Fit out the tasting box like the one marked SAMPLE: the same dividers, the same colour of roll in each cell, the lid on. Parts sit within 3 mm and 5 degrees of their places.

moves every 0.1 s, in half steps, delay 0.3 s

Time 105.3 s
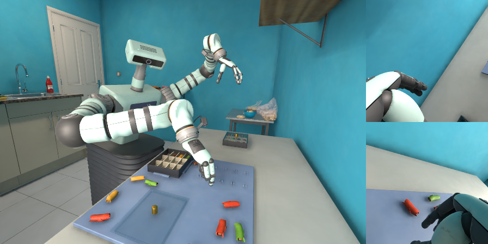C513 R517564356526596509531501405014t513521604i513558606m505537563e424534367 L549501461500600500417500556081t513510603i518411604m503410605e533485544

R505504491
R500500500
hold
hold
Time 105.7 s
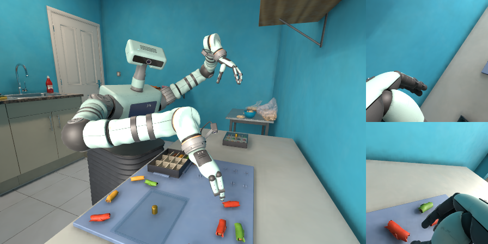C513 R521567347535593507518501402014t513521604i513558606m505537563e426537368 L549501461500600500417500556081t513510603i518411604m503410605e533485544

R509514505
R519532506500498500500t500502500i500496500
R517532506t500505500i500494500
R509520505
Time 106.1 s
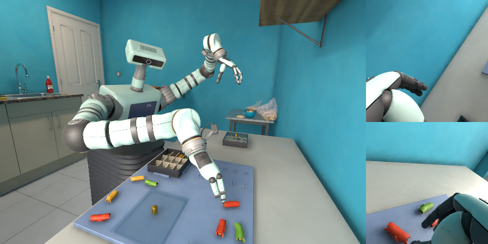C513 R521567347536593506518500402014t513521604i513558606m505537563e427537368 L549501461500600500417500556081t513510603i518411604m503410605e533485544

R504508506t500504500i501494500
Rt500503500i501494500
Rt500504500
Rt500503499i500496498m500500499
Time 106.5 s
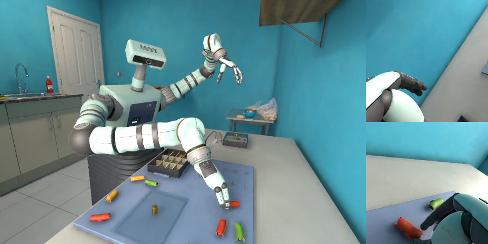C513 R525574348536593507519500402007t513525604i513553606m505537563e429540369 L549501461500600500417500556081t513510603i518411604m503410605e533485544

Rt500504499i500496498m500500497
Rt500507498i501493498
Ri501494499m500500497
R497494501m500500497
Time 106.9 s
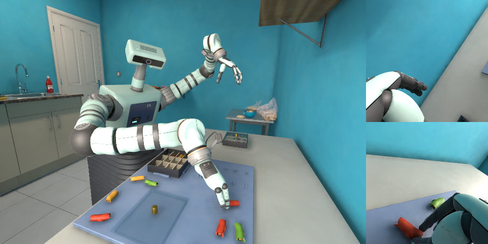C513 R525574348536593507519500402005t513526605i513550606m505537562e429540369 L549501461500600500417500556081t513510603i518411604m503410605e533485544

R497484501499496502500
R499470504498492506500
R497456509496484511500
R492446518495476515500
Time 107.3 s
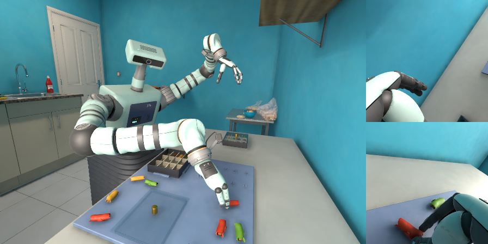C513 R525574348535593507519500402004t513527604i513549606m505537558e429540369 L549501461500600500417500556081t513510603i518411604m503410605e533485544

R485446533494474519500
R479454544493472521500
R474466550494472519500
R473476556492472518500
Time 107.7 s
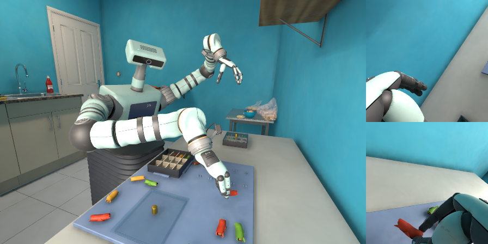C513 R523565350525596508532499405003t513527604i513549606m505537558e430534369 L549501461500600500417500556081t513510603i518411604m503410605e533485544

R472486558489472520500t502505499m500500499
R471492560489472520500
R471494562488470517500
R471496562489470515500
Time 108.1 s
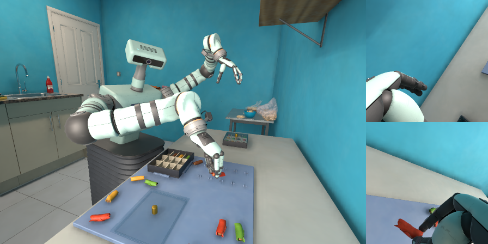C513 R518559361510599505552499414003t513527604i513549606m505537558e428530368 L549501461500600500417500556081t513510603i518411604m503410605e533485544

R469498561488472517500
R469498561486472516500
R471496562485472514500
R471498562485472514500
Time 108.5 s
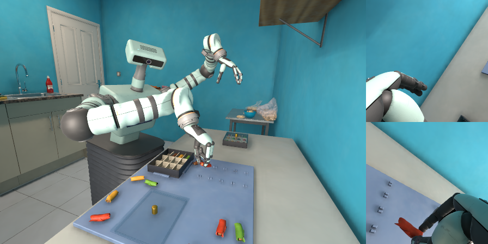C513 R511558374497600496569499428003t514527604i513549606m505537557e426528368 L549501461500600500417500556081t513510603i518411604m503410605e533485544

R469500561485472514500
R469500559484472511500
R471504556484474509500
R475510549487478508500
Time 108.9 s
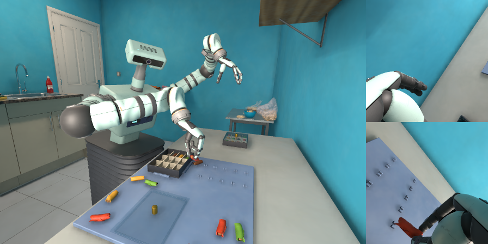C513 R504558387489598482583499445003t514527604i513549606m505537557e427525368 L549501461500600500417500556081t513510603i518411604m503410605e533485544

R482512534489482507500
R489512521492488504500
R494506511
Rt500505499
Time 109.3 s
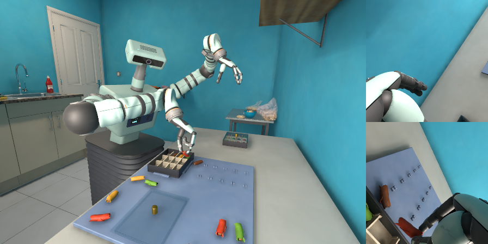C513 R499560397487594468592500461003t514527604i513549606m505537557e429525369 L549501461500600500417500556081t513510603i518411604m503410605e533485544

hold
hold
R498512499504494499500
R500524500510490497500
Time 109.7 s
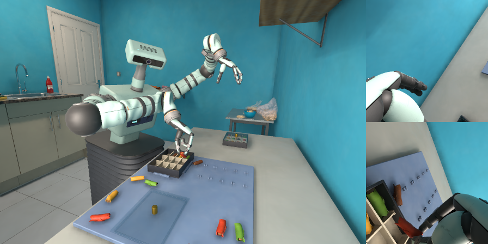C513 R498562399487593466594500465003t514527604i513549606m505537557e429525369 L549501461500600500417500556081t513510603i518411604m503410605e533485544

R499522502
R499514504t500504499i501496499
R501508504t500501500i500499500
Rt500499500i500501500
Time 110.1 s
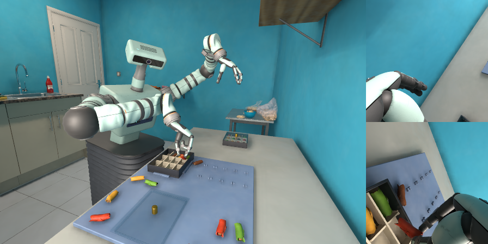C513 R498565399490595469595500468003t514527604i513549606m505537557e427530368 L549501461500600500417500556081t513510603i518411604m503410605e534485544

Rt500498500i500501500
R497498501t500498500i500502500
Rt500498500i499502500
Rt500496500i499506499m500500501
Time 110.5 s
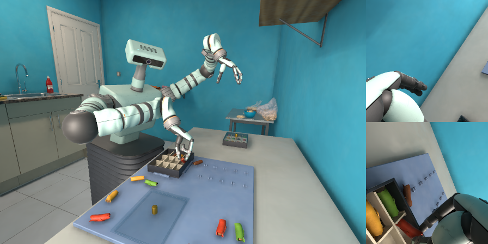C513 R498567399490595469595500469005t513526605i513550606m505537557e427531368 L549501461500600500417500556081t513510603i518411604m503410605e534485544

Ri499507499m500500502
R497494501t500498500i500505500
R499482497498496499500t500501500i500502500m500500502
R499472491497490501500t500499500i500502500m500500502
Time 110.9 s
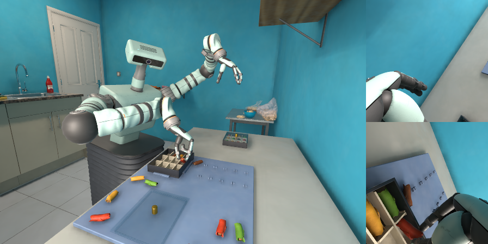C513 R498568399490595469595500469010t513523605i513553606m505537557e427531368 L549501461500600500417500556081t513510603i518411604m503410605e534485544

R496474467495482503500i500501500
R496482442491472501500m500500502
R495492429489466501500
R494496424487464500500
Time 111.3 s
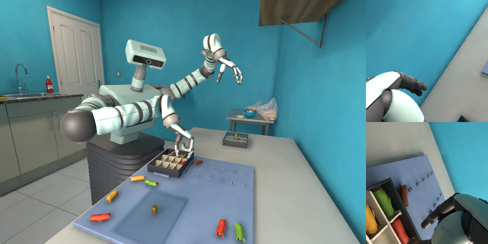C513 R498564397491594467597500474013t513522605i513557605m505537560e423529367 L549501461500600500417500556081t513510603i518411604m503410605e533485544

R495498422487464500500m500500501
R496498425487466500500
R496498425487466500500
R496498425488464498500m500500501
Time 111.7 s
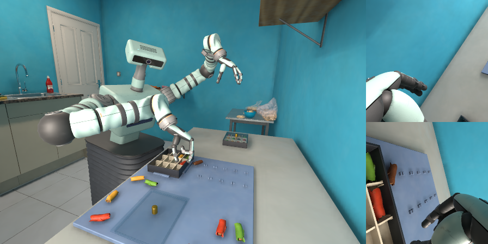C513 R498563381500591459600500499014t513521605i513558606m505537561e408531365 L549501461500600500417500556081t513510603i518411604m503410605e534485544

R494498424487464496500
R494498424487464496500
R496496425489464496500
R496496425489464496500
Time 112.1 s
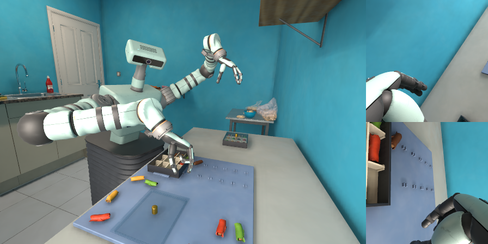C513 R498563364512587453597500525014t513521605i513558606m505537562e397531365 L549501461500600500417500556081t513510603i518411604m503410605e534485544

R494498424487464494500
R495498422488466492500
R495500422487466494500
R496502425489464494500
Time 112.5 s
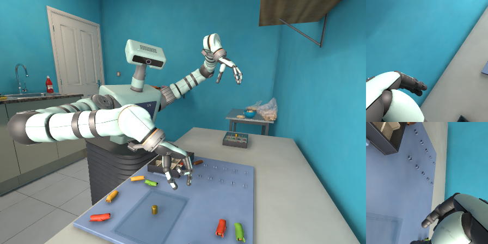C513 R497563346528583451587500550014t513521605i513558606m505537562e394532365 L549501461500600500417500556081t513510603i518411604m503410605e534485544

R496510431490466492500
R495516439490470492500
R497516459494478494500
R498514476495486496500
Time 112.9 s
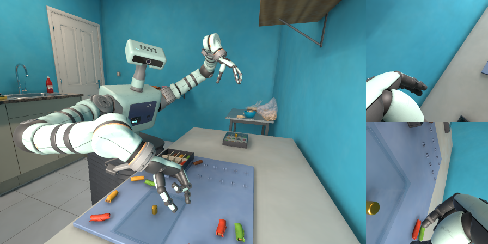C513 R497564329545577456570500571014t513521605i513558606m505537562e401540365 L549501461500600500417500556081t513510603i518411604m503410605e534485544

R499506491496494499500
hold
hold
hold
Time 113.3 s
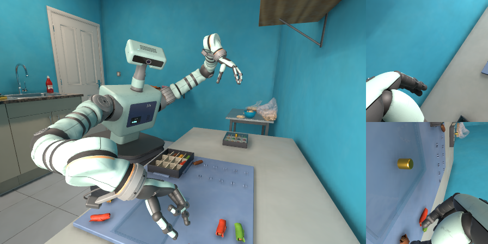C513 R497568320555574461559499581014t513521605i513558606m505537562e407543366 L549501461500600500417500556081t513510603i518411604m503410605e533485544

hold
hold
hold
hold
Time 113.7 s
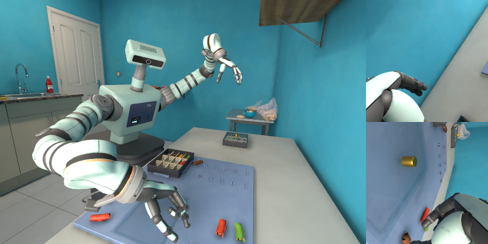C513 R497568320555574460559500581014t513521605i513558606m505537562e407543366 L549501461500600500417500556081t513510603i518411604m503410605e533485544

R510512495498498499500
R521530488t500503500i500496500
R522528491t500506500i500494500
R515518494500500500500i500494500
R505506497t499505500i500494500
Rt500505500i501494500
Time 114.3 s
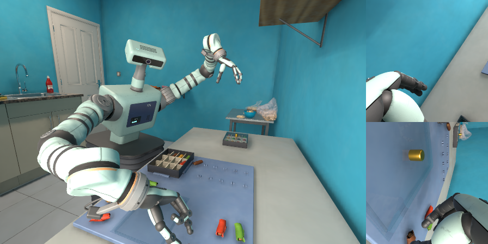C513 R500572318555573461558500581012t513522605i513557606m505537562e414545367 L549501461500600500417500556081t513510603i518411604m503410605e534485544

Rt500501500i500498500
Rt501505498i501495498m500500499
R499496504i501494498m500500497
Rt500507498i501493498
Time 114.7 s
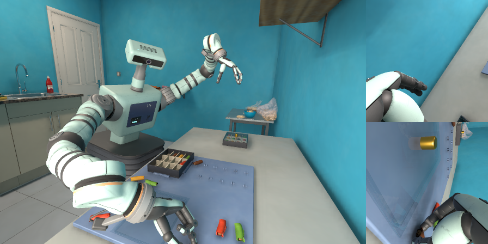C513 R501574317555573461558500581005t513526605i513551606m505537562e415546367 L549501461500600500417500556081t513510603i518411604m503410605e533485544

Rm500500497
R499492504m500500497
R499482504501504503500t501506499
R499468508503510505500
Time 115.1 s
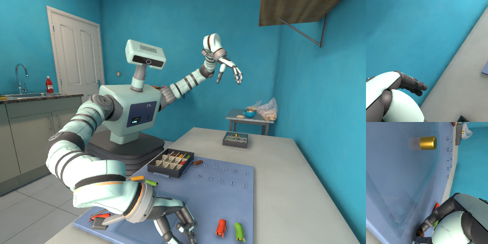C513 R501574317555573460558500581003t513527604i513550606m505537560e415546367 L549501461500600500417500556081t513510603i518411604m503410605e533485544

R499450516508520509500
R499440529511528510500
R499442546513532511500
R497454560513532513500
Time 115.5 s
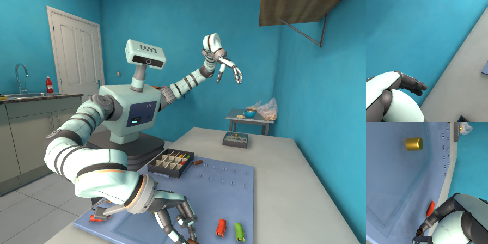C513 R501569319549577458565500576003t513528605i513549606m506537557e413542366 L549501461500600500417500556081t513510603i518411604m503410605e533485544

R497468566515532511500
R495480570516532510500
R495488572518532510500e481466500
R495492572518534508500
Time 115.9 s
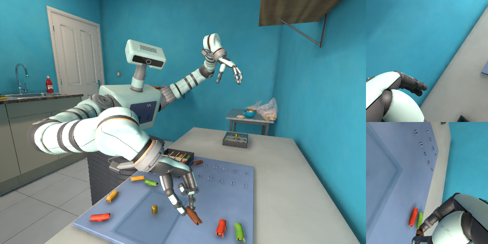C513 R500559330531584456581500558003t513528605i513549606m506537557e404534365 L549501461500600500417500556081t513510603i518411604m503410605e533485544

R495494572519534506500
R495494572519532506500
R495494572520532505500
R495496572520534505500
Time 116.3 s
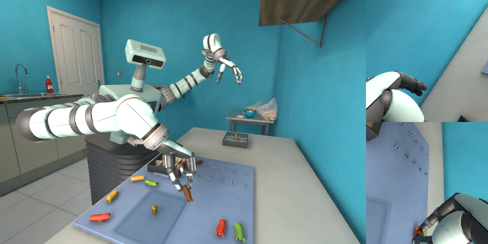C513 R499558346515591461593500535003t513528605i513549606m506537557e400527365 L549501461500600500417500556081t513510603i518411604m503410605e534485544

R495496570520534503500
R495496572521532501500
R493496571521532501500
R493496570519534500500
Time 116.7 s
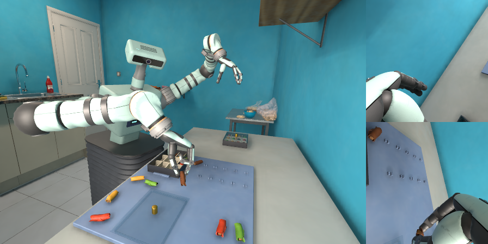C513 R497558361503596472599500511003t513528605i513549606m506537557e400524365 L549501461500600500417500556081t513510603i518411604m503410605e533485544

R493498571520534498500
R493496570520532498500
R493502565518530496500
R493510557516528495500
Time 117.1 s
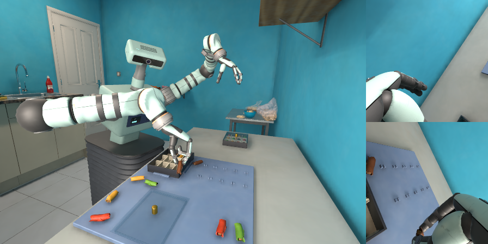C513 R496558377498599486599500486003t513528605i513549606m506537557e402522365 L549501461500600500417500556081t513510603i518411604m503410605e533485544

R494512542514522496500
R495512526509514499500
R498506512504508499500
R498500506
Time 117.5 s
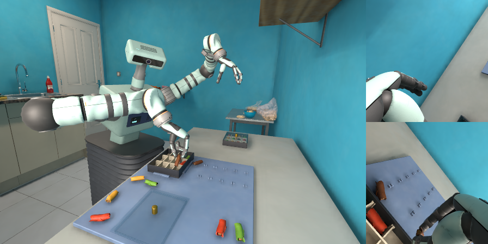C513 R495561389500600498594500466003t513528605i513549606m506537557e405522365 L549501461500600500417500556081t513510603i518411604m503410605e533485544

hold
hold
hold
hold
hold
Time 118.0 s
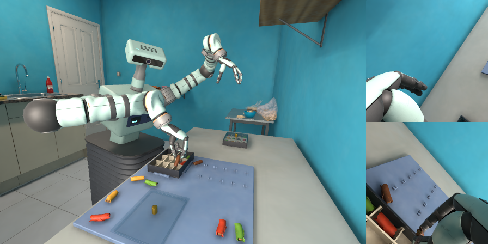C513 R494562391500600500593500463003t513528605i513549606m506537557e406522365 L549501461500600500417500556081t513510603i518411604m503410605e534485544

R498498499
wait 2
R499496502
hold
R498498499500498500500
R497500497498494499500
R497508497498494499500
R498516499
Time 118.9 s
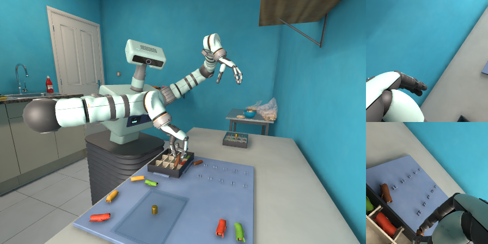C513 R494562391500600500593500463003t513528605i513549606m506537557e406522365 L549501461500600500417500556081t513510603i518411604m503410605e534485544

R498520499
R496516499
R496510499t501503499i501497499
Rt500501500i500499500
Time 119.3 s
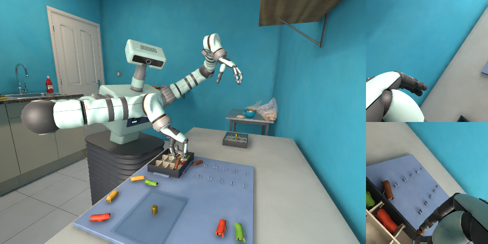C513 R494565390500600499594500466003t513528605i513549606m506537557e405524365 L549501461500600500417500556081t513510603i518411604m503410605e534485544

R499500502t500499500i500501500
R499498502t500498500i500502500
Rt500498500i500502500
Rt500497500i499503500
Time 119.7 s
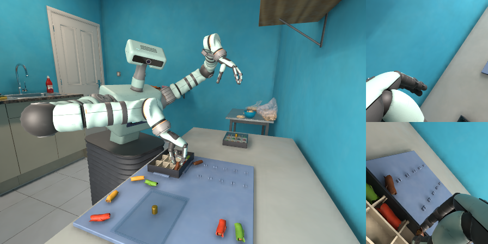C513 R494567389500600499594500466004t513527605i513550606m505537557e404525365 L549501461500600500417500556081t513510603i518411604m503410605e534485544

Rt500496500i499505500m500500502
Rt500498500m500499503
R496488499i500502500m500499503
R491474495502498501500m500500503
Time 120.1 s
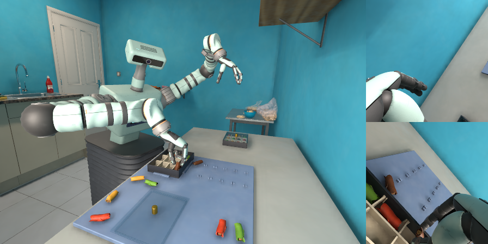C513 R494568389500600499594500466008t513525605i513553606m506537557e404525365 L549501461500600500417500556081t513510603i518411604m503410605e534485544

R474470478504496499500t500498500i500502500
R448478453508492496500
R428490433510490497500
R419496426511490498500
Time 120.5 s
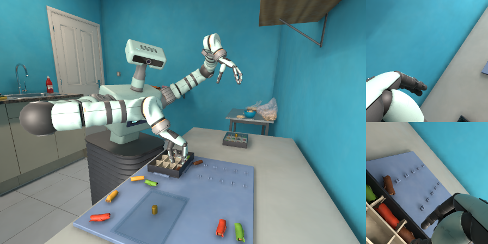C513 R493564388500600501594500467011t513523605i513556606m506536561e400522365 L549501461500600500417500556081t513510603i518411604m503410605e533485544

R419496426511490498500
R421496427511488498500
R424496426511488498500
R422496425511490498500
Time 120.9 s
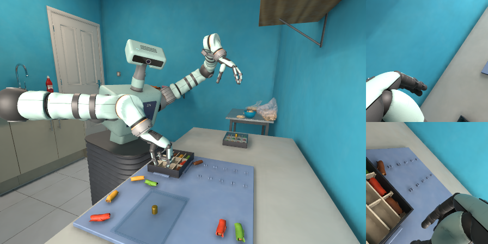C513 R477563374502600508596500474014t513521605i513558606m506537562e378511372 L549501461500600500417500556081t513510603i518411604m503410605e534485544

R424500430510490497500
R431506436509490499500
R445510450509490499500
R464516469
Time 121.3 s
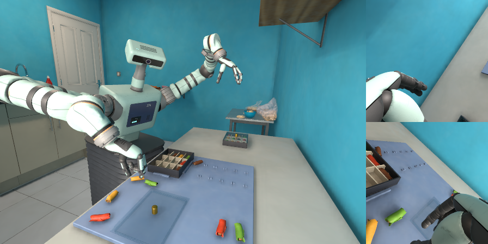C513 R460563357504598517598500481014t513521605i513558606m506537562e369502380 L549501461500600500417500556081t513510603i518411604m503410605e534485544

R482514485502496501500
R492504497
hold
hold
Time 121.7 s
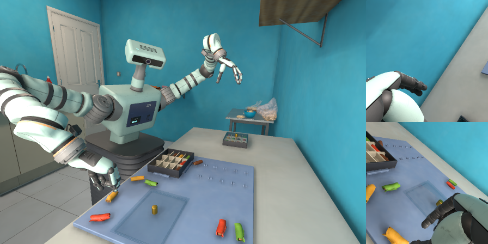C513 R450566347504597523599499486014t513521605i513558606m506537562e368503380 L549501461500600500417500556081t513510603i518411604m503410605e534485544

hold
hold
hold
hold
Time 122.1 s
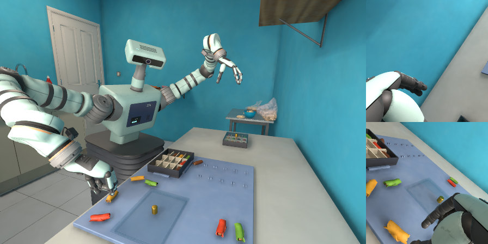C513 R450567347503597523599500487014t513521605i513558606m506537562e368503379 L549501461500600500417500556081t513510603i518411604m503410605e534485544

R500516513
R502534520500498500500t500504500i500495500
R501532517t500507500i500493500
R500522513i501493500
R499508508t500506500i501493500
R499500504t500502499
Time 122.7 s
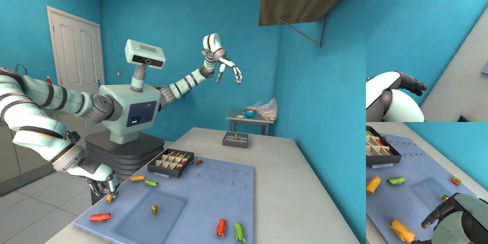C513 R450572349503597523599500488011t513523605i513556606m506537562e369504379 L549501461500600500417500556081t513510603i518411604m503410605e534485544

Rt500505498i501494498
Ri501494497m500500497
Rt500508498i501493497
hold
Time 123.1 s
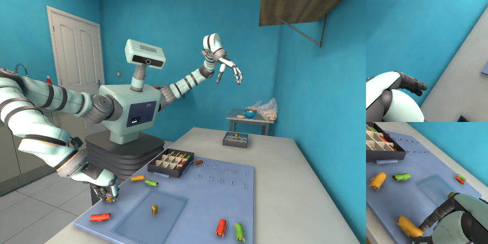C513 R450574350503597523599500488005t513526605i513551607m506537562e369504379 L549501461500600500417500556081t513510603i518411604m503410605e534485544

Rm500500497
R499492504
R499480504497502501500
R504466508494502500500
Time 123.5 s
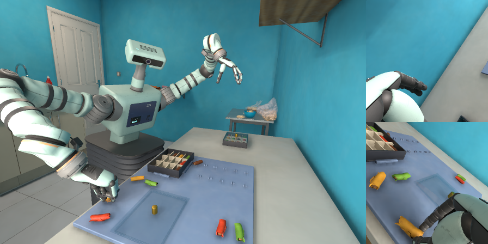C513 R450574350503597523599500488003t513528604i513549605m506537559e369504379 L549501461500600500417500556081t513510603i518411604m503410605e534485544

R516452527487506500500
R528444548482510502500
R541456567479510506500e497486508
R552476579477510505500
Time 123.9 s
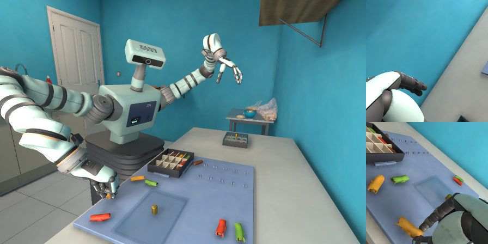C513 R451570351503598520599500486003t513528604i513549605m506537557e367501381 L549501461500600500417500556081t513510603i518411604m503410605e534485544

R557488582477510505500t502506499i501494499
R558498585479512506500
R558498583477514505500
R556496578477514505500
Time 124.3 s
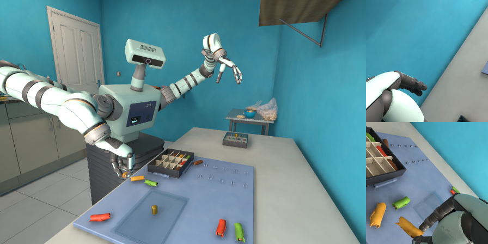C513 R460562365500600503598501479002t513528604i513549605m506537557e369500381 L549501461500600500417500556081t513510603i518411604m503410605e534485544

R550496572480512504500e610602442
R544500563482510502500e614572463
R533502547486506504500
R519500532490504503500
